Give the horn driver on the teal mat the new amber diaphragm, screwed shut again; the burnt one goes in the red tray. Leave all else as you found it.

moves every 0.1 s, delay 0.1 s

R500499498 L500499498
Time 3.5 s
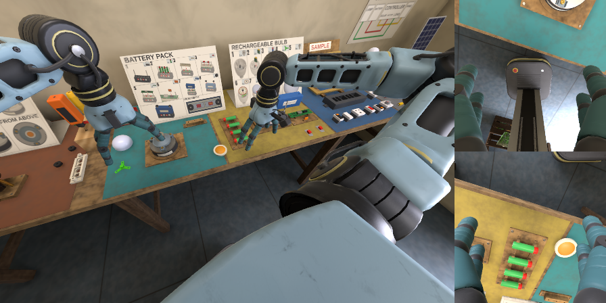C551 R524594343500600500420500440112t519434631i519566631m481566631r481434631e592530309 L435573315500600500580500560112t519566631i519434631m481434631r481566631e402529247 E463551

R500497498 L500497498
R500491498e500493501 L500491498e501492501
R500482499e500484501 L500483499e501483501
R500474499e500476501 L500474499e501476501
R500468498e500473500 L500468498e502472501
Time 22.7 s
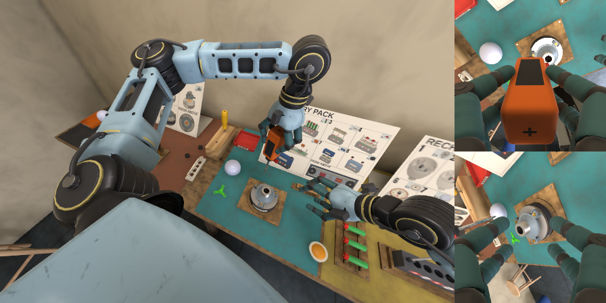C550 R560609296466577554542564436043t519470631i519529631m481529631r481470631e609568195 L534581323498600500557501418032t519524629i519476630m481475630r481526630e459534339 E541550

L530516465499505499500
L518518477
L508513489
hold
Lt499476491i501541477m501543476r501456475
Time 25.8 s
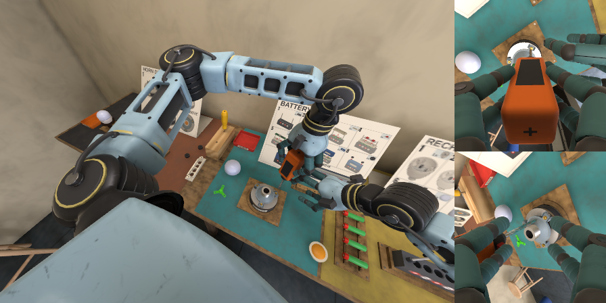C550 R556608302466577554542564436044t519470631i519529631m481529631r481470631e607570203 L544588311498600499552500415032t519524629i519476630m481475630r481526630e473536337 E541550

R505500491 Li502541477m502542475r502456475
R503499493 Li502541477m502542475r502456475
Li502541477m502543475r502456475
Li502541476m502543475r502456474
Li502541476m502543475r502456474
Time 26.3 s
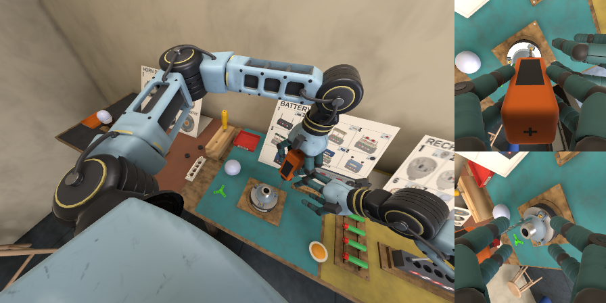C550 R557608299466577554542564436044t519470631i519529631m481529631r481470631e608569200 L544588312498600499552500415032t519524629i519476630m481475630r481526630e473536337 E541550

Li502541477m502543475r502456475
Li502541477m502543475r502456475
Li502541476m502543475r502456474
R500500499 Li502541476m502543475r502456474
Li502541476m502543475r502456474
Lt499476491i502541476m502543475r502456474
Li502541476m502543475r502456474
Li502541476m502543475r502456474
Li502541476m502543475r502456474
Li502541476m502543475r502456474
R500499498 L499500499i502541476m502543475r502456474
R505499490 L499506498i502541476m502543475r502456474
R511499481 L499513497500500501500i502541476m502543474r502456474
R514499476 L499517497i502541476m502543474r502456474
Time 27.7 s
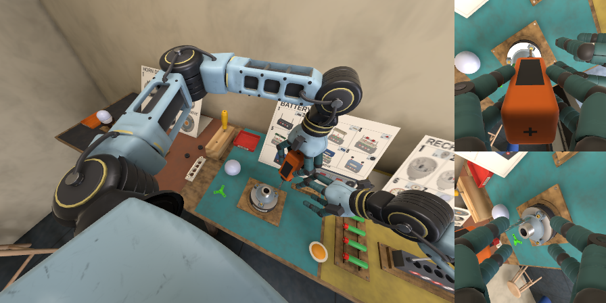C550 R559609297466577554542564436044t519470631i519529631m481529631r481470631e608569198 L544589311498600499552500415032t519524630i519476630m481475630r481526630e473537337 E541550

R514500478 L499516497i502541476m502543474r502456474
R508500485 L499514498i502541476m502543474r502456474
L499511499i502541476m502543474r502456474
Li502541476m502543474r502456474
Li502541477m502542475r502456475
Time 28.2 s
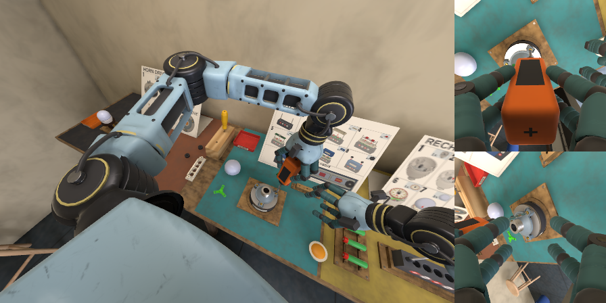C550 R563609291466576554542564436044t519470631i519529631m481530631r481470631e609567190 L544595311497600499552501415032t519524630i519476630m481475630r481526630e474539337 E541550

Li502541477m502542475r502456475
Li502541477m502542475r502456475
Li502541477m502542475r502456475
R500499500 Li502541477m502542475r502456475
Lt500474489m500542477r500457477
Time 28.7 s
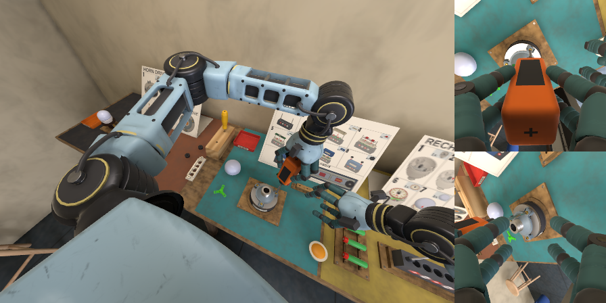C550 R563609291466577554542564436044t519470631i519529631m481530631r481470631e609568190 L545595311497600499552500415032t519524629i519476630m481475630r481526630e474539338 E541550

hold
hold
hold
L499505500
hold
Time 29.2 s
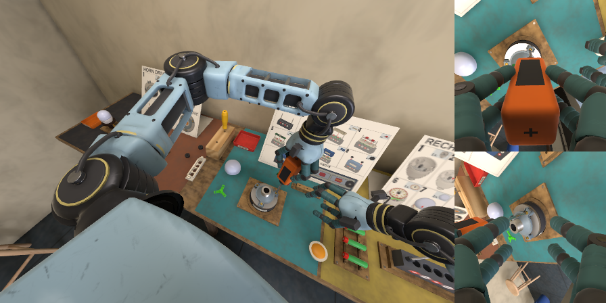C550 R564609291466577554542564436044t519470631i519529631m481530631r481470631e609567190 L545594311497600499552501415031t520524629i519476630m481475630r481526630e474539338 E541550

hold
hold
hold
hold
hold
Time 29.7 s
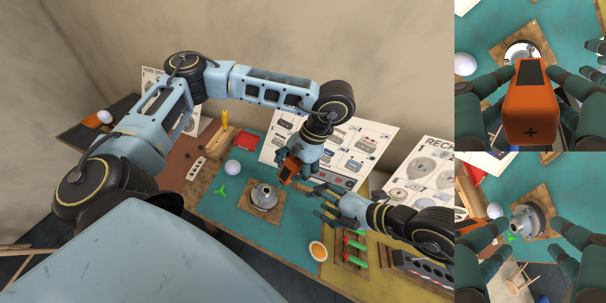C550 R564609291466577554542564436044t519470631i519529631m481530631r481470631e609567190 L545594311497600499552501415031t520524629i519476630m481475630r481526630e474539338 E541550

hold
L499506500
hold
hold
hold
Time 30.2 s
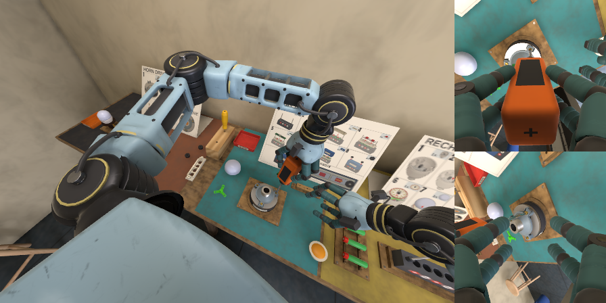C550 R564609291466577554542564436044t519470631i519529631m481530631r481470631e609567190 L545594311497600499552501415031t520524629i519476630m481475630r481526630e474539337 E541550

hold
R499500501
hold
hold
hold
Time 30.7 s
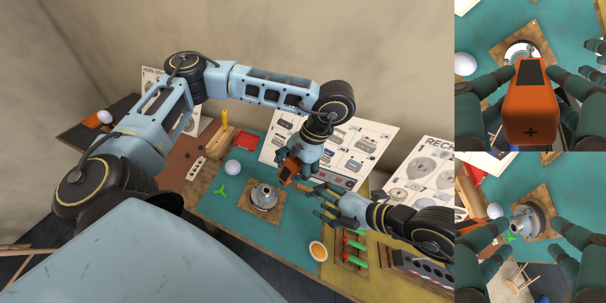C550 R563609291466577554542564436044t519470631i519529631m481530631r481470631e609567190 L545594311497600499552501415031t520524629i519476630m481475630r481526630e474539337 E541550

hold
hold
hold
hold
hold
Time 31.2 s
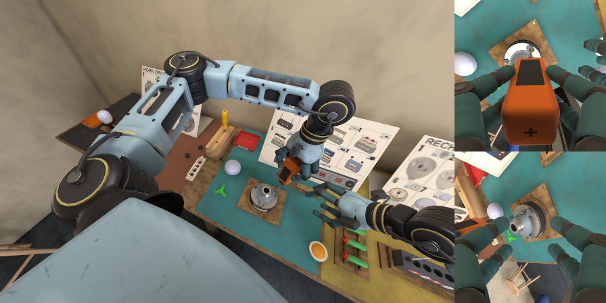C550 R563609291466577554542564436044t519470631i519529631m481530631r481470631e609568190 L545594311497600499552501415031t520524629i519476630m481475630r481526630e474539337 E541550

L498496501
L497487502500498500500e498491499
L494484508500493500500
L488484515500487500500
L481489520500482500500
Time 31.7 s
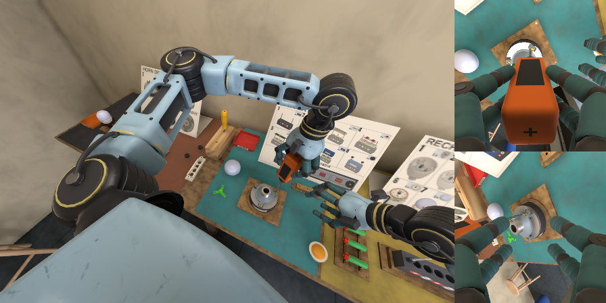C550 R563609291465577554542564436044t519470631i519529631m481530631r481470631e608567189 L543591312497600498556501417031t520524629i519476630m481475630r481526630e472537337 E541550

L475494521500479500500
L469498517500478500500
L466499510500479500500
L468499503500483500500
L474498499500488500500
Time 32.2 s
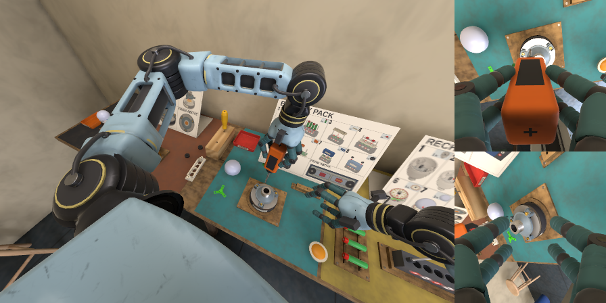C550 R563609291465577554542564436044t519470631i519529631m481530631r481470631e609567189 L532589320498600498578500437031t520524629i519476630m481475630r481526630e460537339 E541550

L483498498500493501500
hold
hold
hold
hold
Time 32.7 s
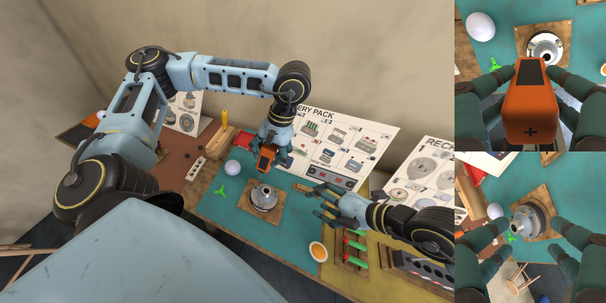C550 R563609291466577554542564436044t519470631i519529631m481530631r481470631e609567190 L527589320498600497583501444031t520524629i519476630m481475630r481526630e454538339 E541550

hold
L499505499
L499512499500500499500
L499515499
L499514499
L499511499
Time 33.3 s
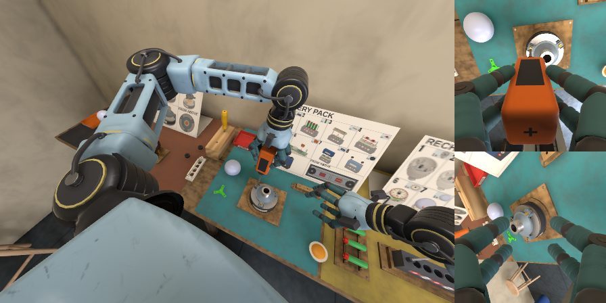C550 R563609291466577554542564436044t519470631i519529631m481530631r481470631e609567190 L527593320498600497583500444031t520524629i519476630m481475630r481526630e454539340 E541550

L499509499
hold
hold
hold
hold
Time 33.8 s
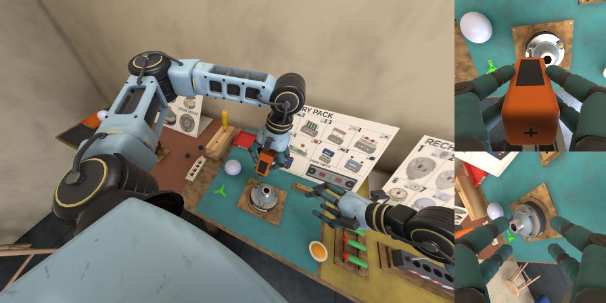C550 R563609292466577554542564436044t519470631i519529631m481530631r481470631e609568190 L527595320499600498583500444031t520524629i519476630m481475630r481526630e454540341 E541550

L499506500
hold
hold
L499506500
hold
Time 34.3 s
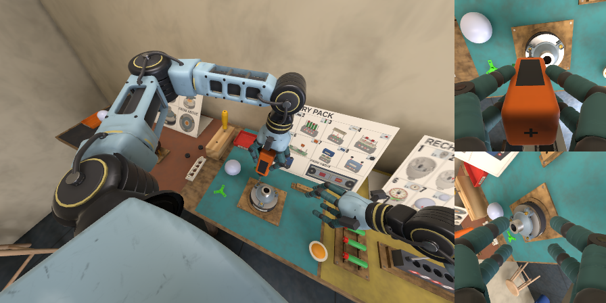C550 R563609292466577554542564436044t519470631i519529631m481530631r481470631e609568190 L527595320498600497583500444031t520524629i519476630m481475630r481526630e454540341 E541550

L499506500
hold
hold
L499506500
hold
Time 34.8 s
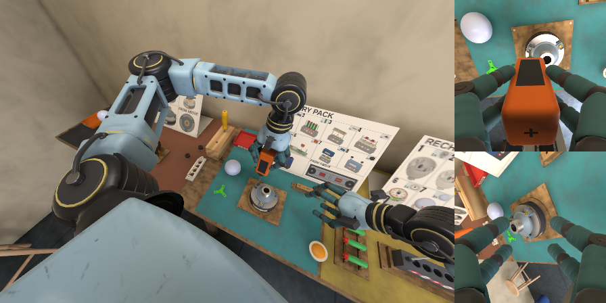C550 R564609292466577554542564436044t519470631i519529631m481530631r481470631e609568190 L527594320498600497583500444031t520524629i519476630m481475630r481526630e454540341 E541550

hold
L498506500
hold
hold
L499506500
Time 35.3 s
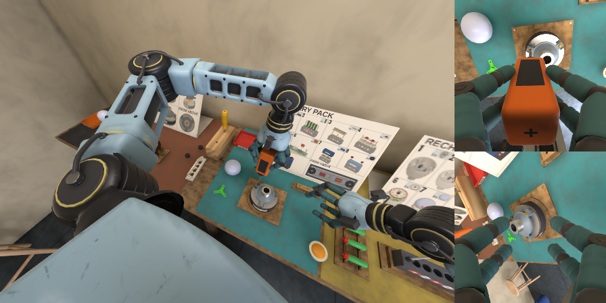C550 R564609292466577554542564436044t519470631i519529631m481530631r481470631e609568190 L527594320498600497583500444031t520524629i519476630m481475630r481526630e454540340 E541550

hold
hold
hold
hold
hold
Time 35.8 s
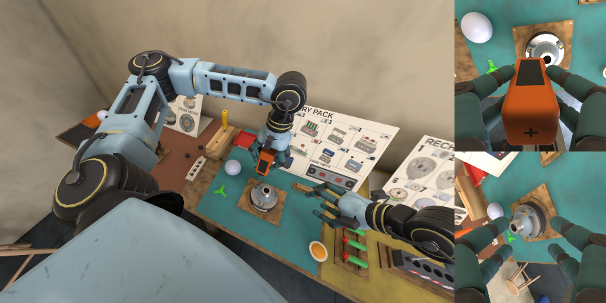C550 R564609292466577554542564436044t519470631i519529631m481530631r481470631e609568190 L527594320498600497583500444031t520524629i519476630m481475630r481526630e454540340 E541550

hold
L498496499
L497487497500499500500
L493484487500498500500
L489484475500496500500e497489498
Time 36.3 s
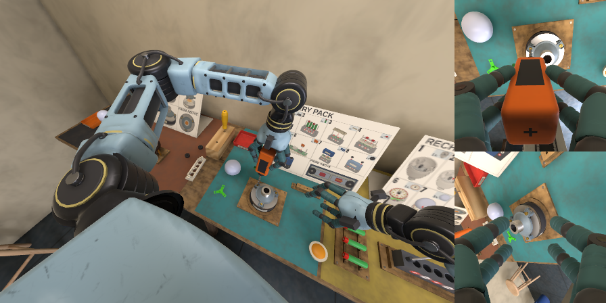C550 R563609291465577554542564436044t519470631i519529631m481530631r481470631e609567190 L527593319498600497583500444031t520524629i519476630m481475630r481526630e454539340 E541550

L492490461500495500500
L500495454500494500500
L508498458500495500500
L512499468499496500500
L509499481
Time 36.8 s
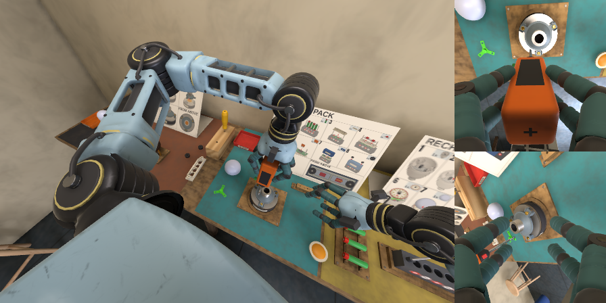C550 R563608291466577554542564436044t519470631i519529631m481530631r481470631e609567190 L526589305499600498587500450031t520524629i519476630m481475630r481526630e458535339 E541550

L504499491
hold
L499499499
hold
hold
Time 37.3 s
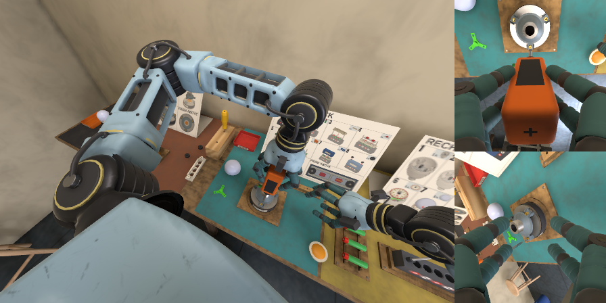C550 R563609291466577554542564436044t519470631i519529631m481530631r481470631e609567190 L528589300498600497588500452031t520524629i519476630m481475630r481526630e461535339 E541550

hold
L500505500
L499511500
L499514500
L499514499
L499511499
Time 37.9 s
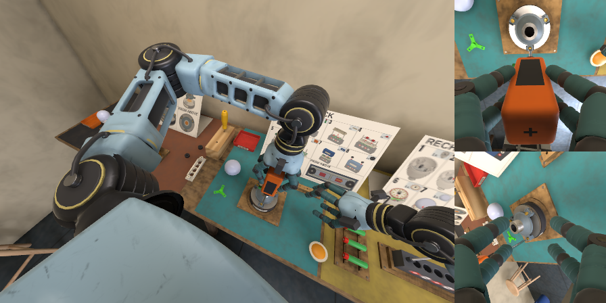C550 R563609291466577554542564436044t519470631i519529631m481530631r481470631e609567190 L528592301498600497588500452031t520524629i519476630m481475630r481526630e462536339 E541550

L499508499
L499506499
hold
hold
hold
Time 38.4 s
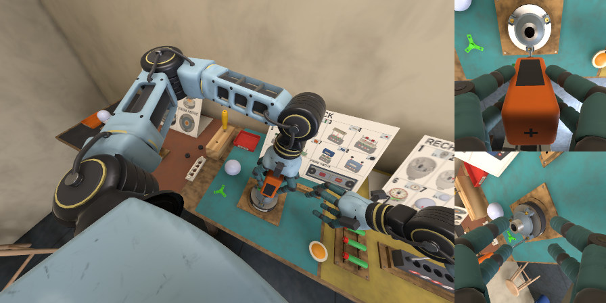C550 R563609291466577554542564436044t519470631i519529631m481530631r481470631e609568190 L528595301499600497588500452031t520524629i519476630m481475630r481526630e462538340 E541550

hold
L499504500
hold
hold
hold
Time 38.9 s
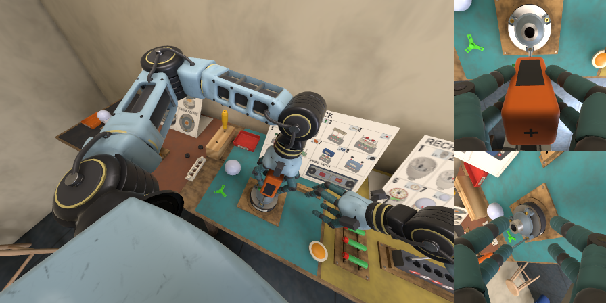C550 R563609291466577554542564436044t519470631i519529631m481530631r481470631e609568190 L528595301498600497588500452031t520524629i519476630m481475630r481526630e462537340 E541550

hold
hold
hold
L499504500
hold
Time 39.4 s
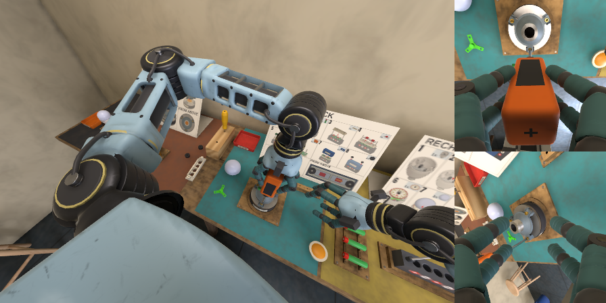C550 R563609291466577554542564436044t519470631i519529631m481530631r481470631e609568190 L528595301498600497588500452031t520524629i519476630m481475630r481526630e462537340 E541550

hold
hold
hold
hold
L499505499
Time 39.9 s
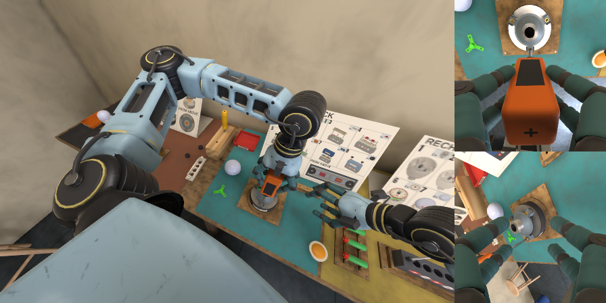C550 R563609291466577554542564436044t519470631i519529631m481530631r481470631e609568190 L528594301498600497588500452031t520524629i519476630m481475630r481526630e462537340 E541550

hold
hold
L499505500
hold
hold
